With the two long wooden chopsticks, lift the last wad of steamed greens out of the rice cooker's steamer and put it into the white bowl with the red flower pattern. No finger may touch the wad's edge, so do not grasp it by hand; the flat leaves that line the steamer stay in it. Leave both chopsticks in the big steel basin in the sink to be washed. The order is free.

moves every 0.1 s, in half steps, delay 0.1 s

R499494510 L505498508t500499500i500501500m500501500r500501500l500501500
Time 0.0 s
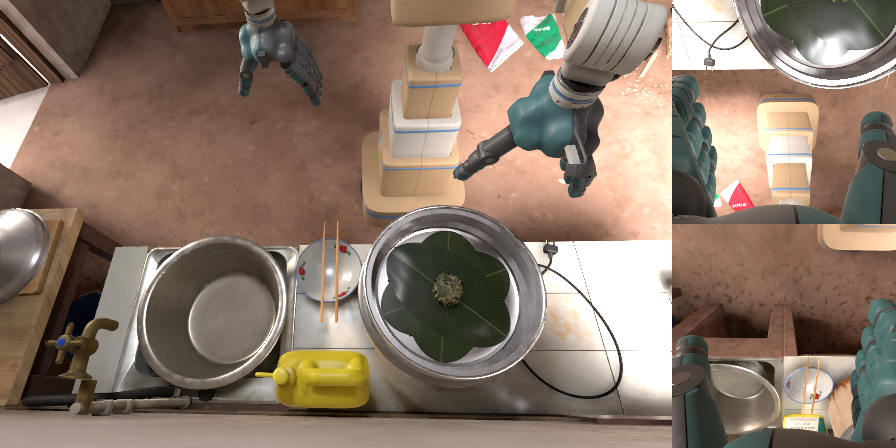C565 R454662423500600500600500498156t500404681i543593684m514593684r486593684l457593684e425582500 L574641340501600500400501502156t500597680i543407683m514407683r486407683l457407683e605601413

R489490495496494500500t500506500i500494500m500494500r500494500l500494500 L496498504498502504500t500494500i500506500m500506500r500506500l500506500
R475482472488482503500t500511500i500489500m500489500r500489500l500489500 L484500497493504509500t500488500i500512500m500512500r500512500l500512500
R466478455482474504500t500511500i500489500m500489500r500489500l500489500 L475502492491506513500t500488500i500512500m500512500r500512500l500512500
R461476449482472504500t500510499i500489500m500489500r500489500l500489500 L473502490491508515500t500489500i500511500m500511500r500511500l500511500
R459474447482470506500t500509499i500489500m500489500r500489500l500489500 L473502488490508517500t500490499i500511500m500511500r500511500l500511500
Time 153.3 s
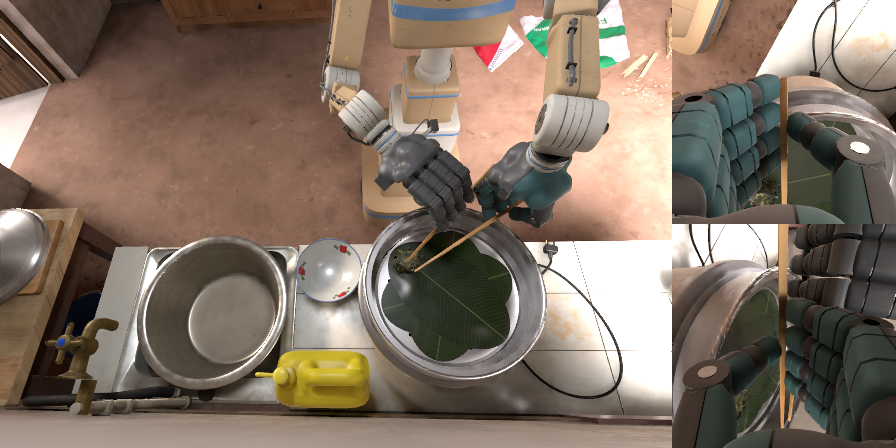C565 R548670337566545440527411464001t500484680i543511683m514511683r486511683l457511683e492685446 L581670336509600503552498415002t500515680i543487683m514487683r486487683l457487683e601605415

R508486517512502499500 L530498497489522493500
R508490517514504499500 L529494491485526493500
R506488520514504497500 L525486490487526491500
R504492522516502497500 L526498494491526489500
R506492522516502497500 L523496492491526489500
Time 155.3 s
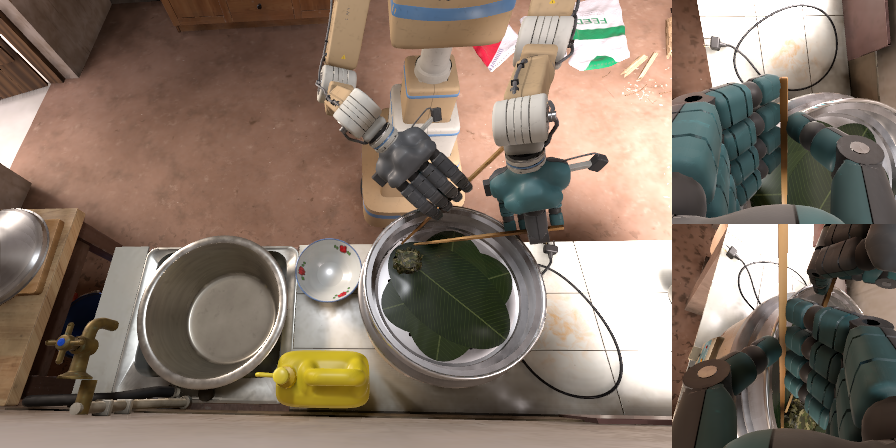C565 R549674346571557460507437423001t500484680i543511683m514511683r486511683l457511683e489681442 L590670324539587471485474404002t500515680i543487683m514487683r486487683l457487683e600634417

hold
hold
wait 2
R504498502
hold
hold
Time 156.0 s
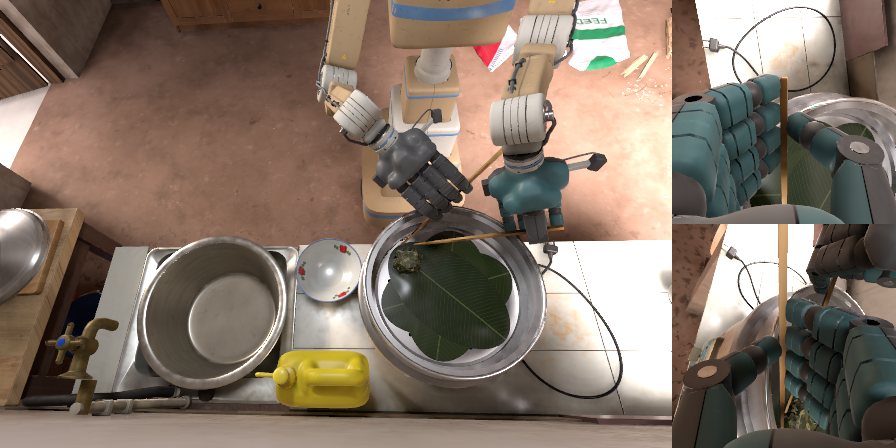C565 R549675346571558460507437423001t500484680i543511683m514511683r486511683l457511683e490681442 L590671324539587470485474405002t500515680i543487683m514487683r486487683l457487683e600634417

hold
R499494494505502493500 L498492502495500494500
R495492484509506487500 L494488497491500489500
R493490472509510487500 L487486491489504489500
R495490464505514489500 L489486487485506491500
R503490462501514492500 L494486482485506493500
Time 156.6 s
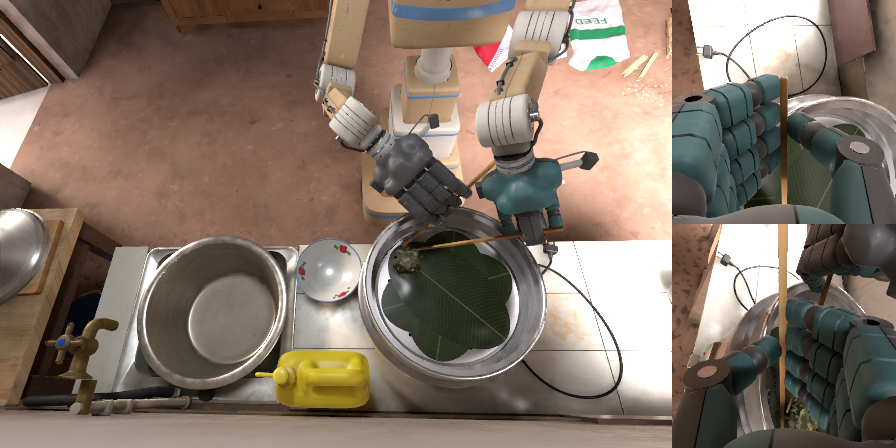C565 R547673341574554459498441419001t500484680i543511683m514511683r486511683l457511683e488678440 L587669321544582464481469407002t500515680i543487683m514487683r486487683l457487683e596632418

R505494465500514496500 L500492482486506495500
R505496467496514498500 L502490480486508497500
R505498469494514499500 L500496480488508499500
R507498471494512501500 L502494480488508501500
R508498473494512501500 L504496480488508501500
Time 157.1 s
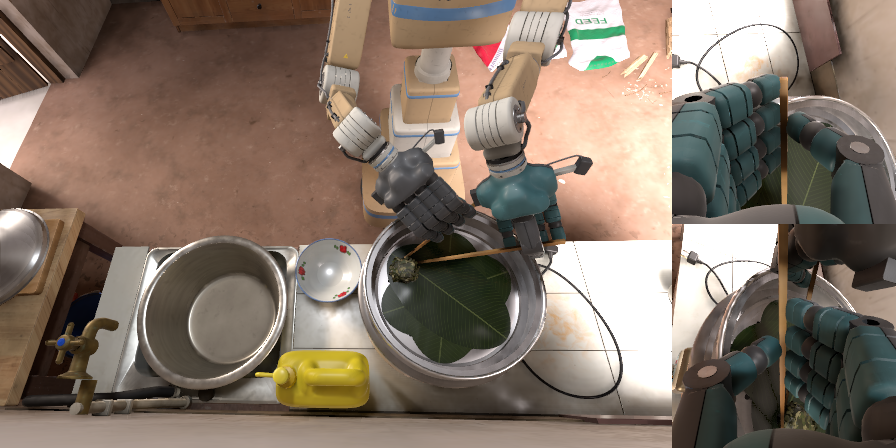C565 R548673330570550449486440421001t500484680i543511683m514511683r486511683l457511683e492678438 L586667313545575452474459412002t500515680i543487683m514487683r486487683l457487683e595633418

R510500475494514503500 L504500480488506503500
R510500475494512503500 L504502480488508503500
R512500477494510503500 L504506478488510503500
R510500481494510505500 L504508478488510505500
R510500483494508505500 L502508478486510505500
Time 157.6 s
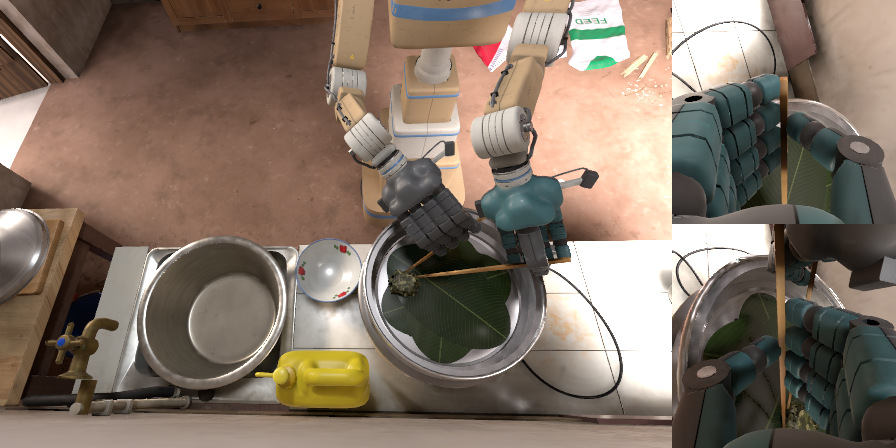C565 R550675323564549440481435426002t500483680i543511683m514511683r486511683l457511683e498679438 L586668304539572442470450418002t500515680i543487683m514487683r486487683l457487683e598633417

R511502485492508505500 L502510476484510505500
R511504485493506507500 L502512476485512507500
R509506489495504507500 L500514476485512507500
R505506489495502509500 L496514474485512507500
R501508492493500509500 L492512475485514509500
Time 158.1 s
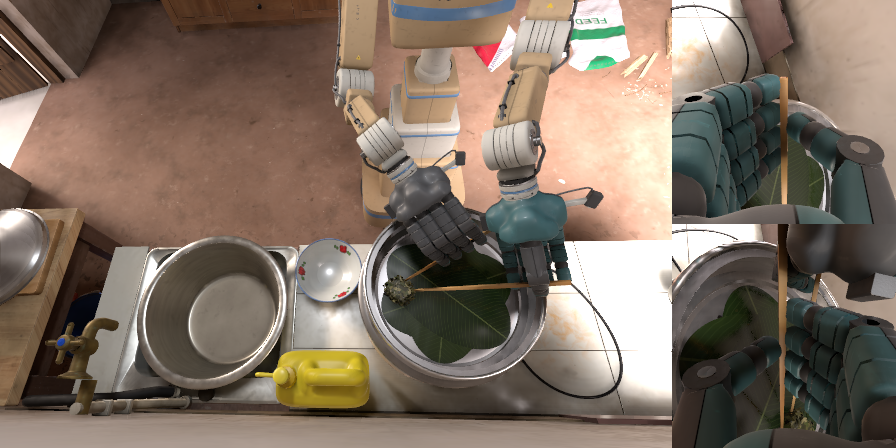C565 R552677318558549435482429432001t500484680i543511683m514511683r486511683l457511683e502679437 L585672295529566430467439428002t500515680i543487683m514487683r486487683l457487683e601638417

R497510494495498509500 L490508477485514509500
R496510496497498510500 L488508479485514507500
R495506494497496510500 L488504483485512507500
R496506496499496508500 L491502491488510505500
R496502500501498506500 L498500498492506503500
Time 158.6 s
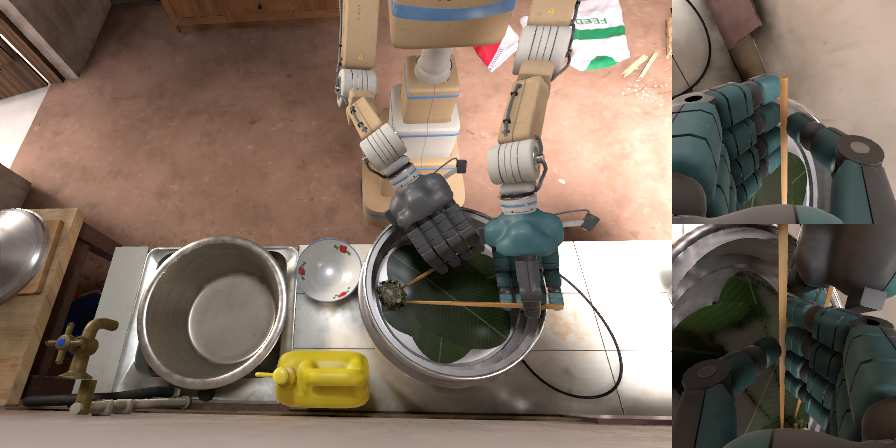C565 R550681316555551434491425434001t500484680i543511683m514511683r486511683l457511683e502678436 L581675287516557420464428441002t500515680i543487683m514487683r486487683l457487683e603641418

hold
hold
hold
hold
hold
L505494514
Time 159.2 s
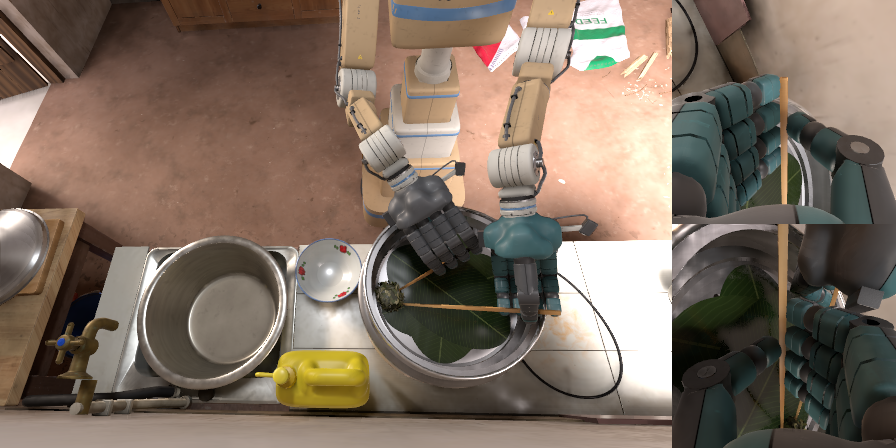C565 R550681315555552435492425434001t500484680i543511683m514511683r486511683l457511683e502678436 L580675286514556418463426444002t500515680i543487683m514487683r486487683l457487683e603642418

hold
hold
hold
hold
R498496502 L497494506496504500500
R492496501500498502500 L490492503494506501500
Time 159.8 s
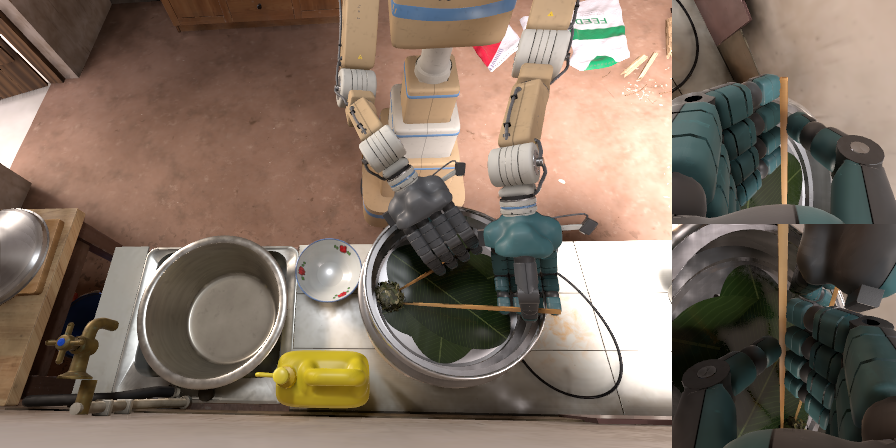C565 R550681315555552435492425434001t500484680i543511683m514511683r486511683l457511683e502678436 L580675286514555418463426444002t500515680i543487683m514487683r486487683l457487683e603644418

R490498501 L488492501494506499500
R488498501502498504500 L486490501492506499500
R488498501 L486492503492506499500
R488496501500498504500 L486492503492506501500
R488498501502498504500 L486490505492506501500
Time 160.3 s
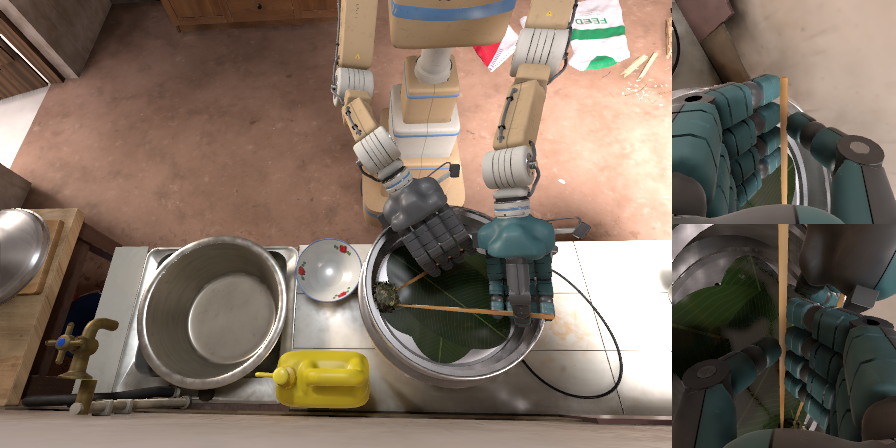C565 R546682315555554436495426433001t500484680i543511683m514511683r486511683l457511683e500676435 L575674283510550414459423451002t500515680i543487683m514487683r486487683l457487683e601642418

R488498501502498504500 L487492507492506499500
R486498501503498506500 L487494509492506501500
R486500501503498506500 L487494509494506501500
R488498503502498504500 L491494509494504501500
R492498503504496504500 L493492511
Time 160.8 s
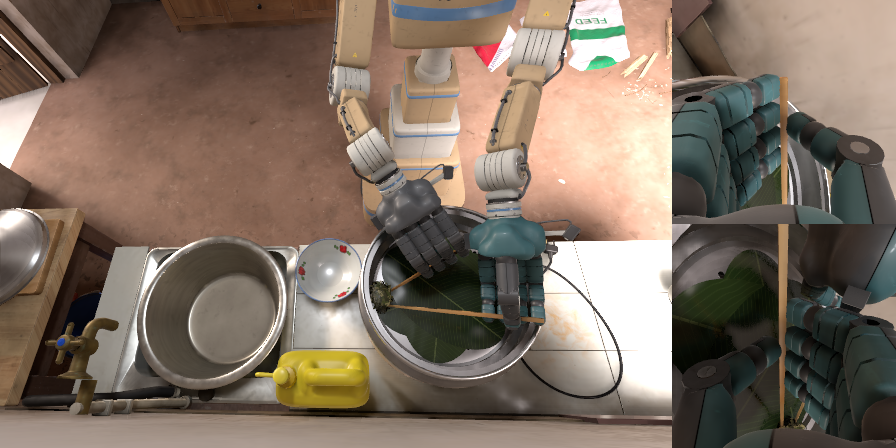C565 R542682314554558439500428431001t500484680i543511683m514511683r486511683l457511683e497673433 L570674282505544410457420459002t500515680i543487683m514487683r486487683l457487683e600643419

L499496512498502500500
hold
hold
hold
R502496504 L507494513
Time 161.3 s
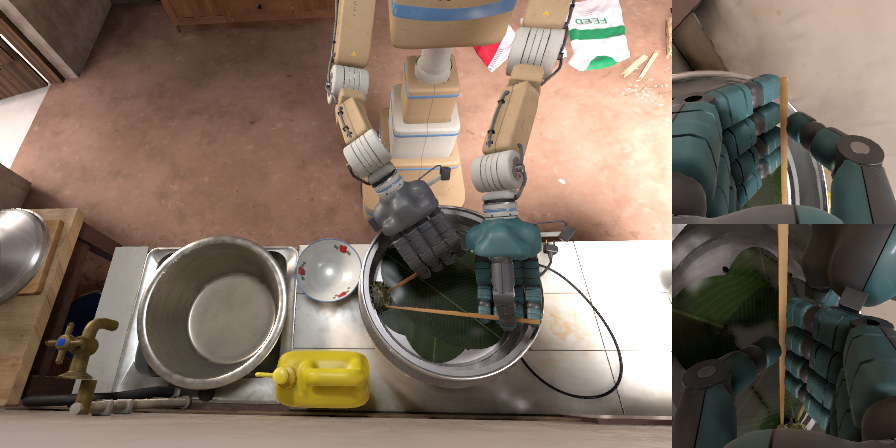C565 R542682314554560441502429430001t500484680i543511683m514511683r486511683l457511683e497672432 L569674282504542410456419460002t500515680i543487683m514487683r486487683l457487683e600643419

R504496504 L511494513
R506496503
hold
hold
hold
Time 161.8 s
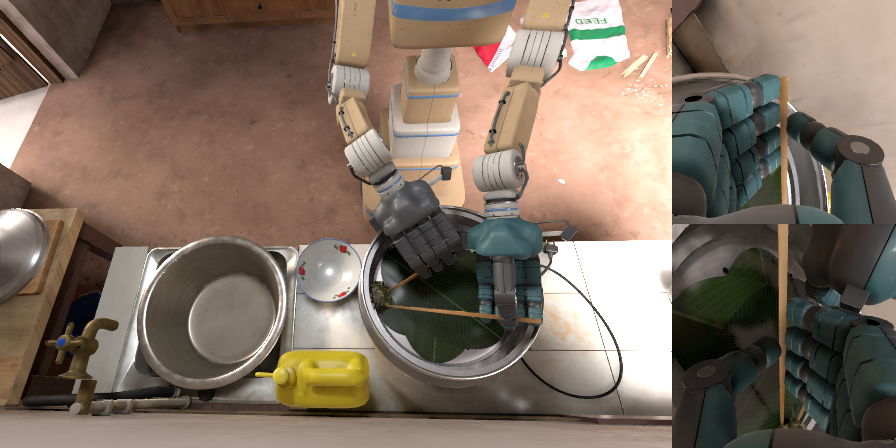C565 R542682315554560441501429430001t500484680i543511683m514511683r486511683l457511683e497672432 L570674282504542410456419460002t500515680i543487683m514487683r486487683l457487683e601645420

hold
R504496504 L509494511
R506496503498502500500 L511496511
R510496503 L513498509502500502500
R511498505500502500500 L513496509
R511498505500502500500 L513496511502502500500
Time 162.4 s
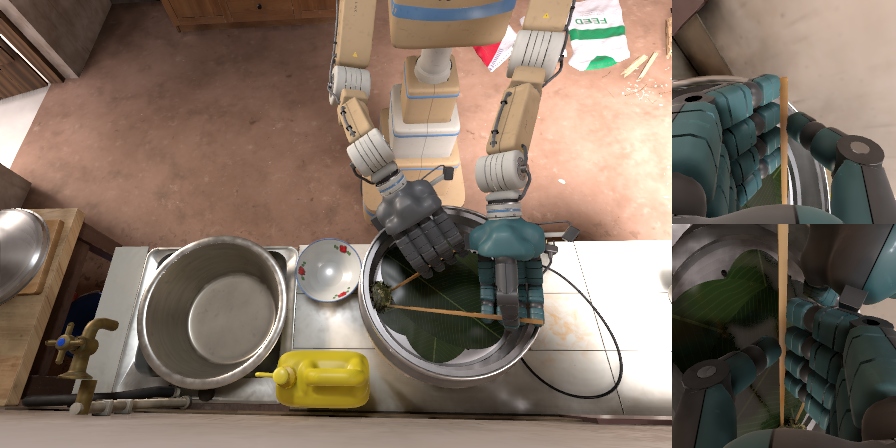C565 R543682315553559440500429430001t500484680i543511683m514511683r486511683l457511683e499673433 L571674282504543410457419459002t500515680i543487683m514487683r486487683l457487683e601645419

R511498505500502500500 L515500513
R508498503502502500500 L513498511500500500500
R506498503 L509498509
R504498504 L507496509502500500500
hold
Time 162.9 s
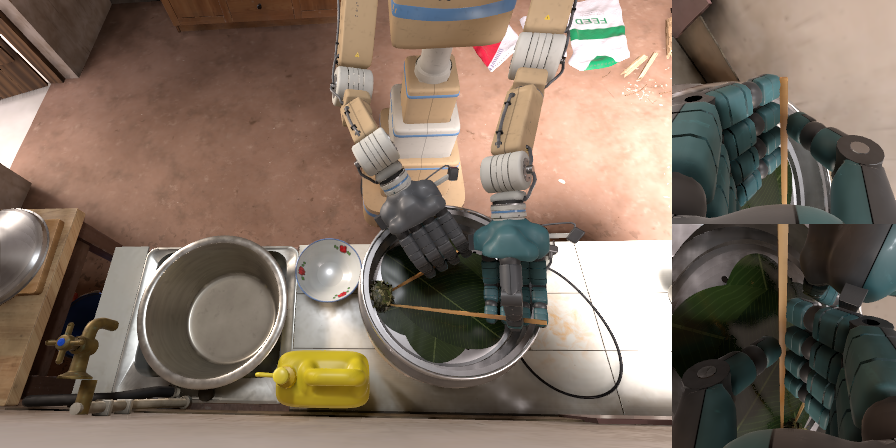C565 R545683315553560440499429429001t500484680i543511683m514511683r486511683l457511683e500673433 L573675282504545411457420458002t500515680i543487683m514487683r486487683l457487683e603646419

hold
hold
R502498502502500502500 L503496510498500500500
R502498502504498502500 L503498510
R500498502504498502500 L503500512
R500498504504498502500 L503500512498500502500
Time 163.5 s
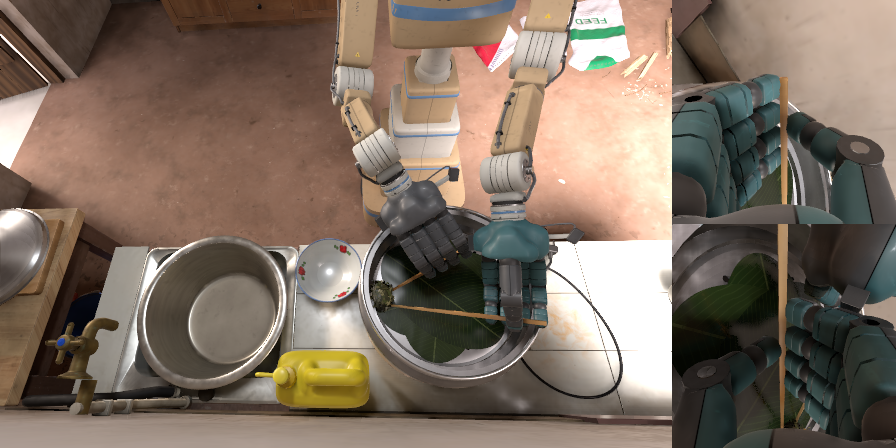C565 R545684315553561441501431428001t500484680i543511683m514511683r486511683l457511683e500672432 L573675282504544410456420458002t500515680i543487683m514487683r486487683l457487683e602645419

hold
hold
hold
R498498504500500502500
R496498504500498502500 L501494510498502500500
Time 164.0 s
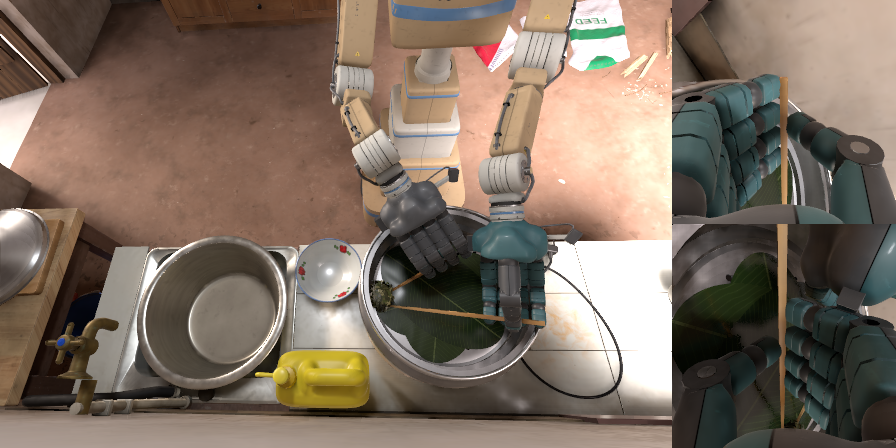C565 R544684315552563443502432427001t500484680i543511683m514511683r486511683l457511683e500671431 L572676282504544410457419459002t500515680i543487683m514487683r486487683l457487683e602646419

R494496505500498502500 L499494510
R492496505502498502500 L497494512498502500500
R492496505502496502500 L497492512496502500500
R492496503502496502500 L497492512
R494496503502498502500 L497494512498500500500
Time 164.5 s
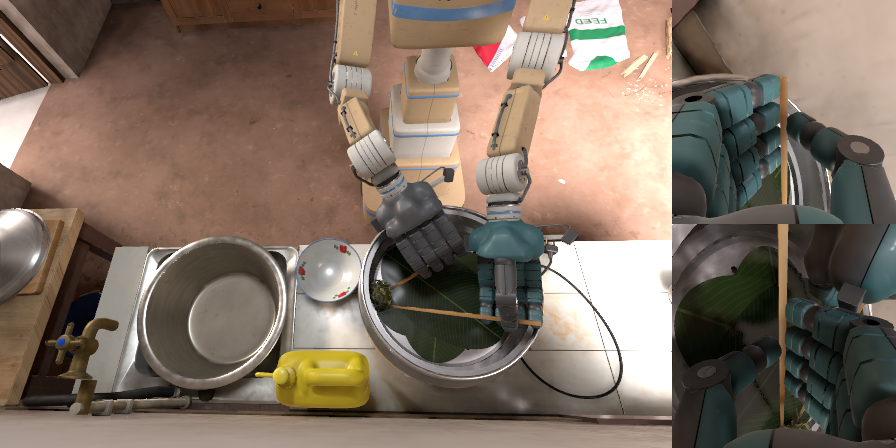C565 R542684315553565445506433426001t500484680i543511683m514511683r486511683l457511683e498670430 L570676282502542409457419461002t500515680i543487683m514487683r486487683l457487683e601646420

R496496502502500502500 L499494512
hold
L505492514
hold
hold
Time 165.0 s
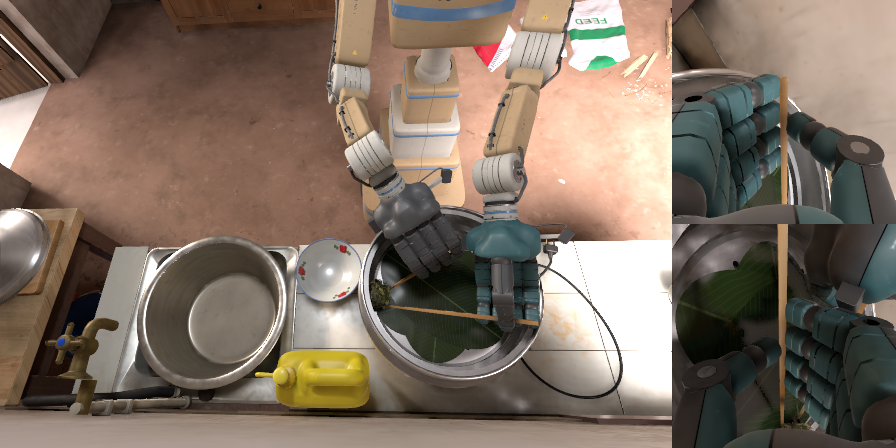C565 R541684315552566446506434426001t500484680i543511683m514511683r486511683l457511683e498669430 L569676282502541409457418462002t500515680i543487683m514487683r486487683l457487683e601646420

hold
R502496502498500500500 L507494513502500502500
R504494502496502498500 L507496515504498502500
R504492502494502499500 L509496515506496503500
R504492500494502501500t500518493i500492497m500492497r500492497l500492497 L505494516506496503500
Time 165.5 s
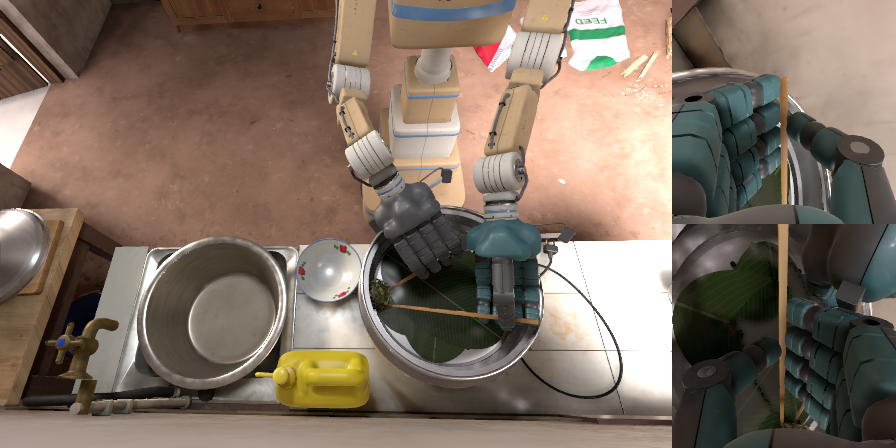C565 R541684314552564444505431427001t500484680i543511683m514511683r486511683l457511683e498670431 L570676283503544410459419459002t500515680i543487683m514487683r486487683l457487683e601646420

R502494500496504500500 L505494516504498504500
R500492502496502500500 L505496516502498504500
R498494502496502500500 L503496516500498504500
R496494502
R496494504498500502500 L499494512500500502500
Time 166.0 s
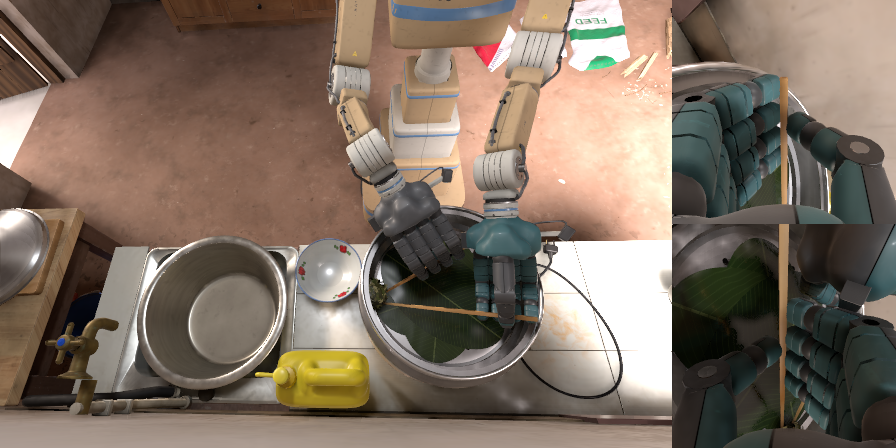C565 R540683314551562440504429429001t500484680i543511683m514511683r486511683l457511683e498672432 L569676284504546411462419456002t500515680i543487683m514487683r486487683l457487683e601646420

R496494504
L503492512
hold
hold
hold
R503494506502500502500 L505494514502500500500
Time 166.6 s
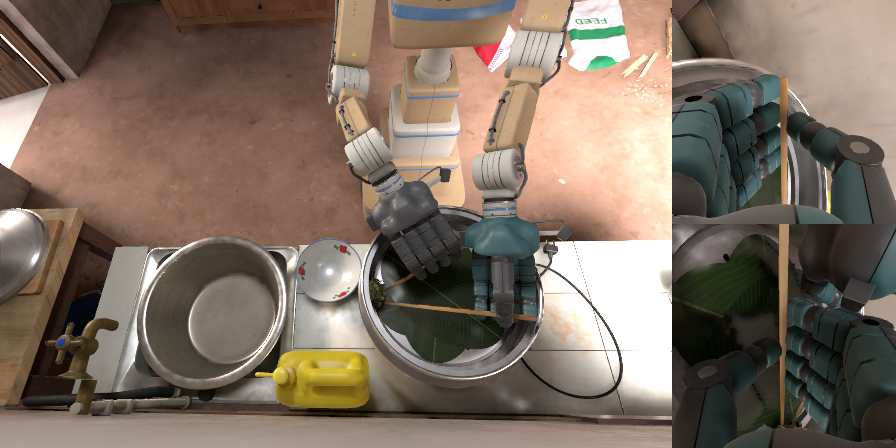C565 R540683314550562440504429430001t500484680i543511683m514511683r486511683l457511683e497672432 L569676284504546411462419456002t500515680i543487683m514487683r486487683l457487683e600646420

R503492508506498503500 L505494516
R503490510508498503500 L508494517502500500500
R503490512511498505500 L508498519504500502500
R501492510515498507500 L505498516504500502500
R501492508515498507500 L505500512502500502500
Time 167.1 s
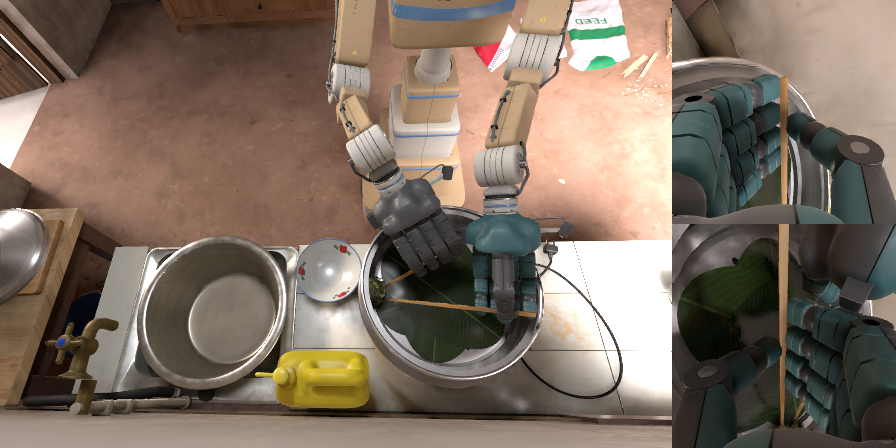C565 R540682316549570447508436423001t500484680i543511683m514511683r486511683l457511683e498667428 L569676286504549413463420453002t500515680i543487683m514487683r486487683l457487683e601648421

R499496506513498507500 L503500508500502504500
R496498504511500509500 L499502506498504504500
R496498502509500509500 L494498505496504504500
R496500502507502507500 L494500505497504506500
R496502500503502506500 L494498503497504506500
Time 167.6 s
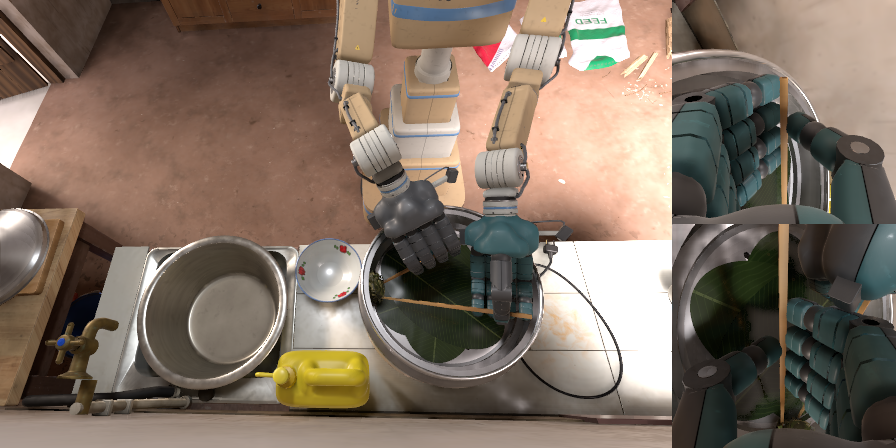C565 R538682316544578454512445418001t500484680i543511683m514511683r486511683l457511683e500661424 L568678285500548412465418455002t500515680i543487683m514487683r486487683l457487683e601648421

R500500500500502504500 L496500502497504506500
R500500500498502504500 L496498502496504504500
R502500500 L498498504496504504500
hold
hold
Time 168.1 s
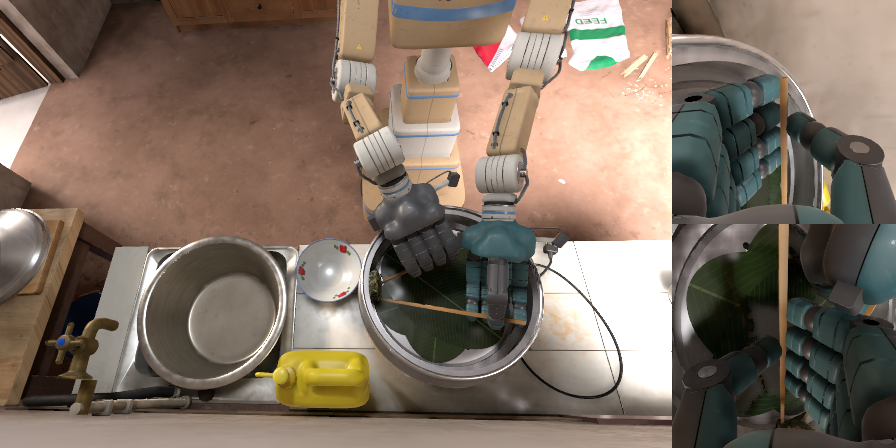C565 R538683315541579454513445418001t500484680i543511683m514511683r486511683l457511683e501661424 L565679283495546411466415458002t500515680i543487683m514487683r486487683l457487683e602647420

hold
hold
hold
R504494504 L505494510
R504492504 L507492509
R504488504 L509490511
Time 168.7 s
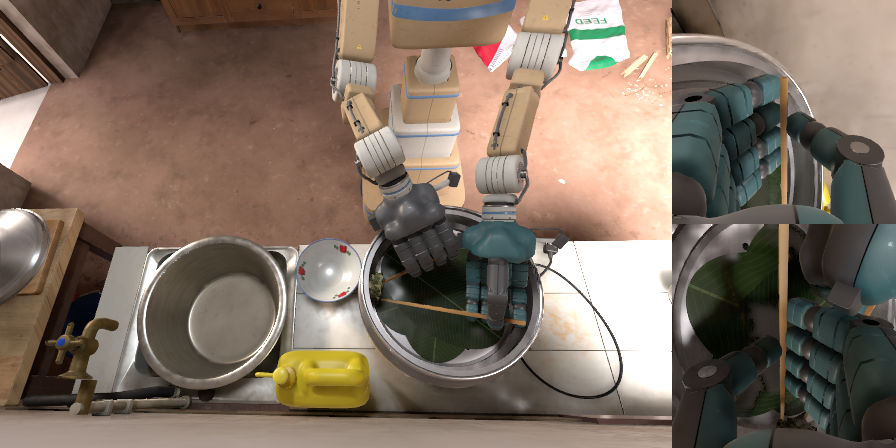C565 R538683315541579454513445418001t500484680i543511683m514511683r486511683l457511683e501661424 L566678283495545411467415459002t500515680i543487683m514487683r486487683l457487683e602646420

R504488504 L509490511500502502500
R506486503498500502500 L509490511
R506488503 L509490509500500502500
R506488503 L507492509
L505490510
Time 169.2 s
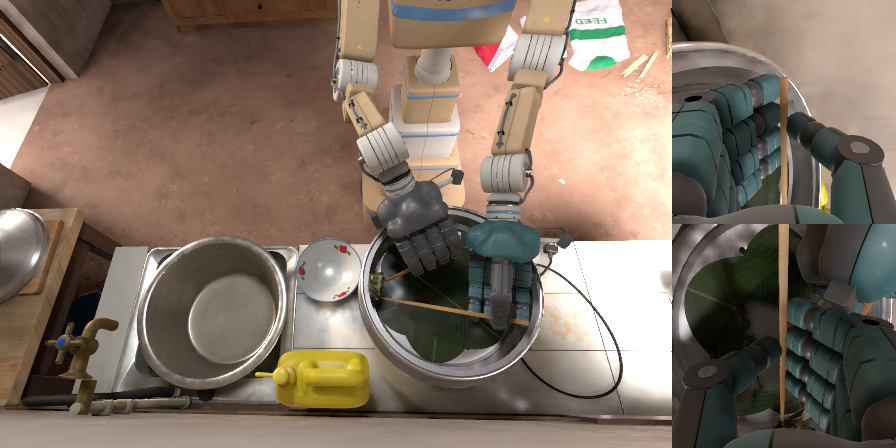C565 R539681315540579453513444418001t500484680i543511683m514511683r486511683l457511683e502660424 L567677283494546411468415458002t500515680i543487683m514487683r486487683l457487683e603647420

R502492504 L505492512
R502494504
hold
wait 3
L503494510
hold
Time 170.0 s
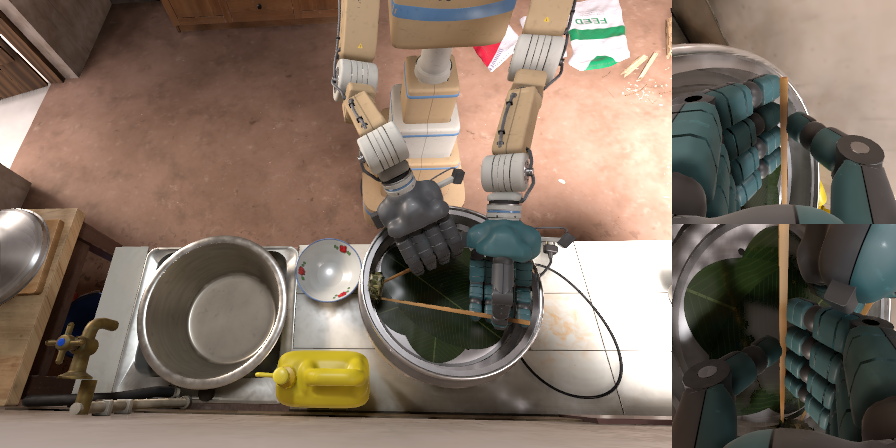C565 R539681315541579453513444418001t500484680i543511683m514511683r486511683l457511683e502660423 L567677283494546411467415458002t500515680i543487683m514487683r486487683l457487683e603647420

hold
hold
R502496504496502500500 L505494512502500500500
R502496504492502497500
R501496506488502495500 L503492514504500500500
R499496506486504495500 L503494514504498500500
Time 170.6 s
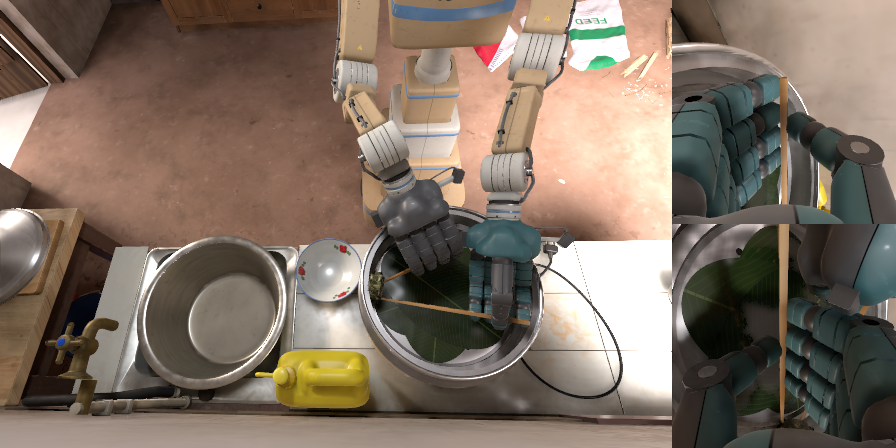C565 R539681315541576450511441420001t500484680i543511683m514511683r486511683l457511683e501664426 L567677283495547412467416457002t500515680i543487683m514487683r486487683l457487683e602646419

R501494506485504493500 L503490514504498498500
R502494504485504493500 L503492516504498498500
R500496504483504493500 L503490516504498498500
R500496504483504493500 L504494518504500498500
R500494502485506493500 L504490518504500498500
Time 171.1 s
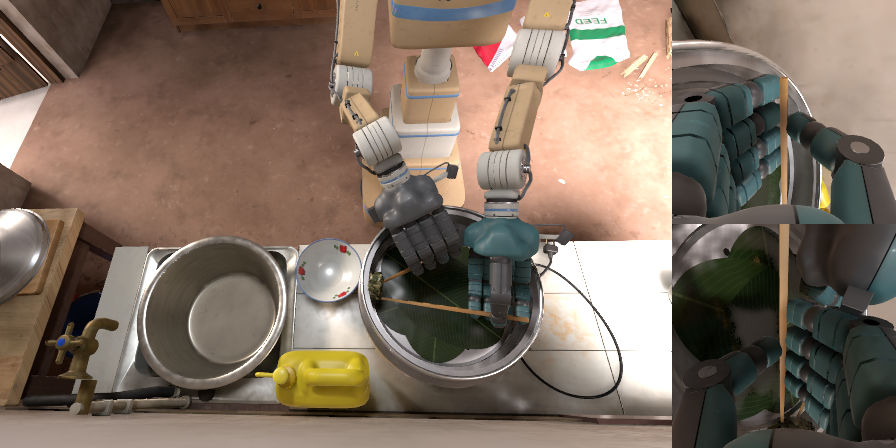C565 R538680315543565438504430429001t500484680i543511683m514511683r486511683l457511683e499673433 L566676284498550414466418453002t500515680i543487683m514487683r486487683l457487683e601644419

R502492500485506493500 L504492518504498498500
R502494498485506493500 L501490516504498498500
R500496498487508493500 L499490516504500498500
R500496498489508495500 L499490516
R500496498490504497500 L499494514
